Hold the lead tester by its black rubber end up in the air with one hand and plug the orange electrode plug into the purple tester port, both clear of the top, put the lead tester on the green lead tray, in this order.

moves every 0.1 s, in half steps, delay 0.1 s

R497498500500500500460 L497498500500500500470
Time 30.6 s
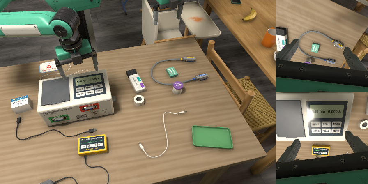C552 R449652392500600501592500539110e359608413 L537651474500600501592500538110e574607559

R495500516501512498460 L488498496497500498500
R491500538505530496460 L474500488492500497500
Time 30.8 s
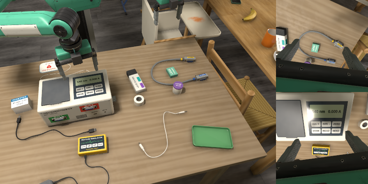C552 R449652392500600501593500538100e359608413 L537651474500600501592500538095e574607558

R485504556508546496473 L456506479486500495500
R483506565509554494500 L443514472482500491500
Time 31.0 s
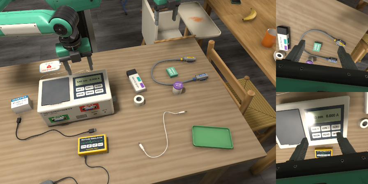C552 R448652397501600503597498524062e357609413 L533651472501600497592500538080e574607557

R484512568511556496500 L437522467479502492500
R484516568512558494500 L432528467477502490500
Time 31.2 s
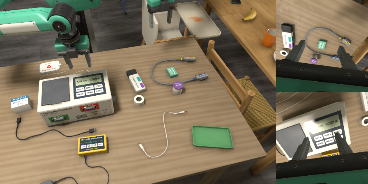C552 R446653404504600506600496503062e353610413 L527653469505599489592500538080e574607554

R487522568512560494500 L434534468477500490500e495504451
R486524565511560496500 L434540468474500491500e493504450
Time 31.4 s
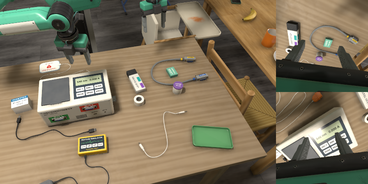C552 R445655412508599509598494481062e350612413 L520657465508598481593500538080e574607549

R487528563511558496500 L437542467474500491500
R488534559510558493500 L440544470477500490500
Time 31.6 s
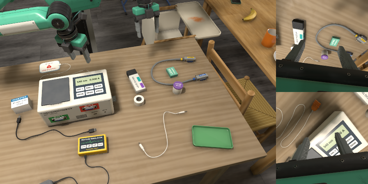C552 R444658419511599510591494459062e346614414 L513662461512595472593500538080e573608544

R489540554510558493500 L443548469477502490500
R489544552511558496500 L444552471474502491500
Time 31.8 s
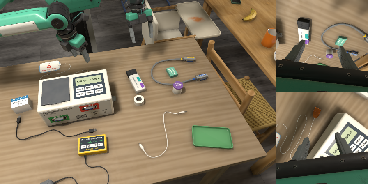C552 R443662425516598511579494440062e342616414 L506667458515592464593500538080e572610537

R491548546511558496500 L447552470474500491500
R493552540512558494500e475522506 L452554471476500489500
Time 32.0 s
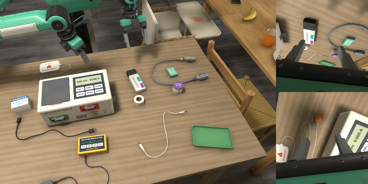C552 R442668430520597510564495423062e339619415 L500673455518588455593500537080e570613530

R495558534509552494500e481526506 L459556472477502490500e473542440
R495566526508544496500 L465558474479502492500
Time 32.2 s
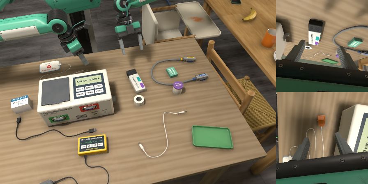C552 R441674434524597510546498411062e337622415 L495679451521583448593500537080e567618522

R498566516505528496500 L477552478480500493500
R498560506 L492542481485500494500
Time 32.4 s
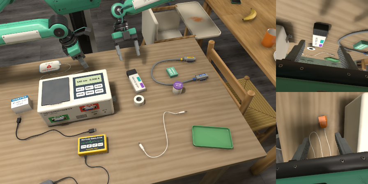C552 R441682437526596509532500405062e335626416 L492686448523578441593500537080e564623516

R499542502500502500500 L498528489488502496500
hold
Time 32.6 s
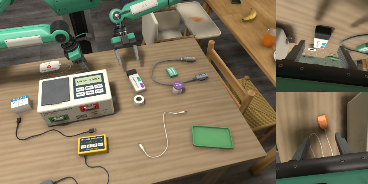C552 R441688437527596508530500405062e334630417 L491690446525574437593500537080e562628514

R499500502 L499500502
hold
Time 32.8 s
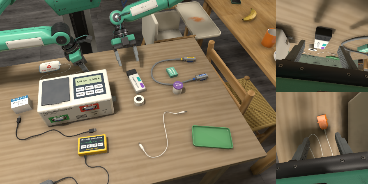C552 R441689437527596508530500405062e334631417 L491691446525573436593500536080e562630514

hold
hold
hold
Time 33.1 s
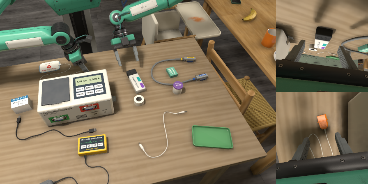C552 R441689437527596508530500405062e334631417 L491691446525573436593500536080e562630514

R500496503 L500496503
hold
hold
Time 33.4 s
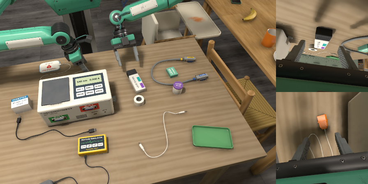C552 R441689437527596508530500405062e334631417 L491691446525573436593500536080e562629514

R500500503500500500496 L500500500
R507508500 L504506491
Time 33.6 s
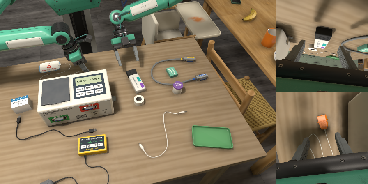C552 R441689437527596508530500405062e334631417 L491691446525573436593500536080e562629514

R516520499500498500500 L509516484
R522532501500496500500 L511524478e496502495
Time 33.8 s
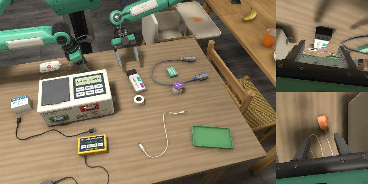C552 R442690437527596508530500405058e335632417 L492691445525573436593500536080e562630514

R520540503 L512530474
R516540502500498500500 L511530476
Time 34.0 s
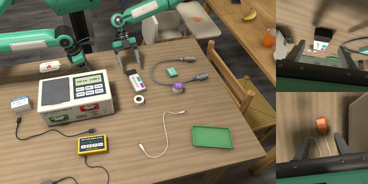C552 R444693437527596509531500405058e338634416 L493694442525573436593500536080e562630514

R512536504 L508530483
R508528503 L504524488
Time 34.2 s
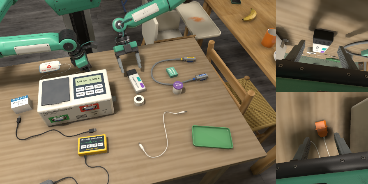C552 R446698437526596509532500405058e340636416 L494698439525573436593500536080e561631513

R503522502 L502518491
R500512503 L500510497
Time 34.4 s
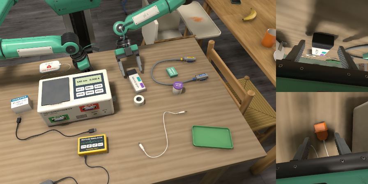C552 R447701437526596509532500405058e341638417 L495701438525573436593500536080e561633513

hold
hold
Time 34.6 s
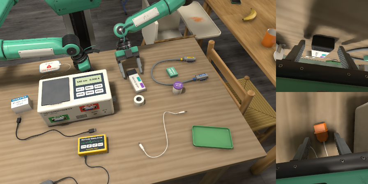C552 R447703437526596509532500405058e341639417 L495702437525573436593500536080e561634513

hold
R500506500498500499486 L500504500501500498480
R500514500498500499482 L500508500503500500476
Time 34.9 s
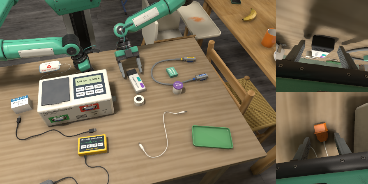C552 R447703437527596509532500405058e341639417 L495702437525573436593500536080e561634513

hold
hold
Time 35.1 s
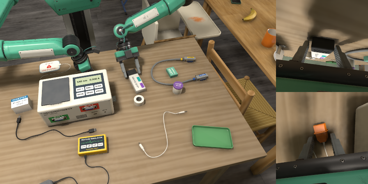C552 R447705437527596509532500405040e341640417 L495704437525574437593499536056e561634512

R499500502500500500460 L499498502500500500460
L499498502500500500460
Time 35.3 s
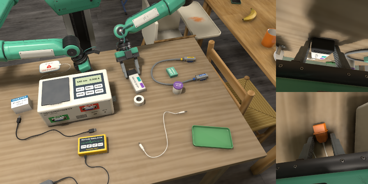C552 R447705437527596509532500405040e341640417 L495704437525574437593500536056e561634512

L500500500500500500490
L499500502500500500490
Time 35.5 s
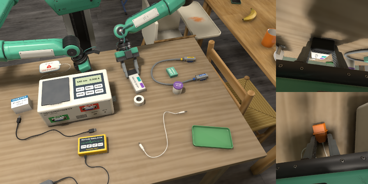C552 R447705437527596509532500405026e341640417 L495704437525574437593500536048e561634512

L499500502500500500490
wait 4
R508474509500496500500 L507480510500510500500
R517446518499490502500e523470490 L515464516500522500500e532460544
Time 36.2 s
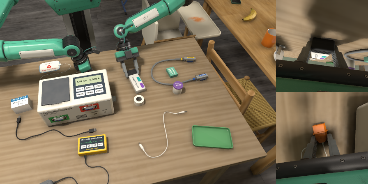C552 R447705437527596509532500405026e341640417 L495704437525574437593500536048e560635512

R526426522497476500500e536456485 L515462516497534500500e534454561
R533416520496460502500 L510466513497544500500e535458569
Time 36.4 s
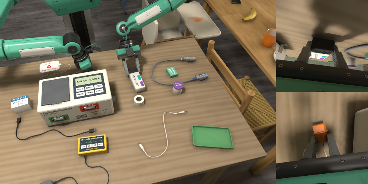C552 R449700439526596510535500406026e344637416 L497700439519574436596500528048e564631517

R538412509496452502500 L510470510500550500500e530458570
R544414495496450502500 L510472507500550500500e526452565
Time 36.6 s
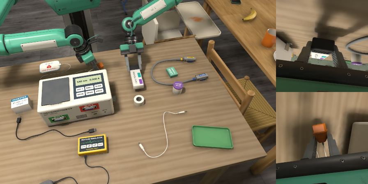C552 R453691441524596512549498413026e349632414 L498697440508573433599500512048e568626525

R548420483496450502500 L510474507500550500500e519450554
R550428473496450502500 L510474507500550500500
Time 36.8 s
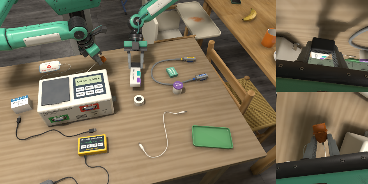C552 R458681440521597515565498424026e355626413 L499694441495574432600500493048e571621532

R554436461496450502500 L511474506500550500500
R555448454496454502500 L512476504500548500500
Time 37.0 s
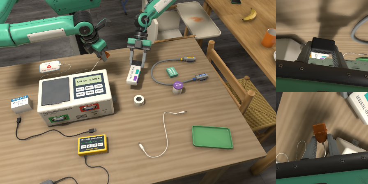C552 R463673437517597517578497438026e362622413 L500691442482574435596500473048e572615538

R547464458497462500500 L510478500500540500500e493432500
R535478464497470500500 L506482499498530499500e490446490
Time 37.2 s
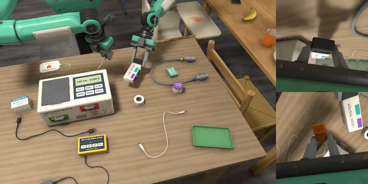C552 R470667432513597519588498453026e370619413 L502689442470574439590501456048e572607540

R530484467497474500500 L504486501498526499500e490456487
R530484467497474500500 L507486500500526500500e493478492
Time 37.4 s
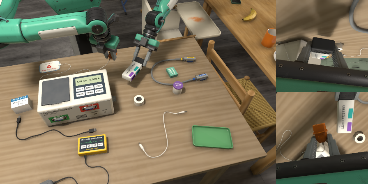C552 R474665428510597520593498464026e375618414 L503687442463573443584501446048e571601539

R535492464497472500500 L510488500500528500500e506526512
R542496457496468502500 L508486499500532500500e514562521
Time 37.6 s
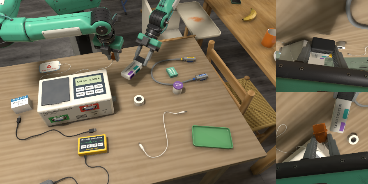C552 R478663424508598520596498473026e380616415 L504686442457573447578501438048e571598539

R548502453494464501500 L512486501500536500500
R556514449494458501500 L516484499497544500500
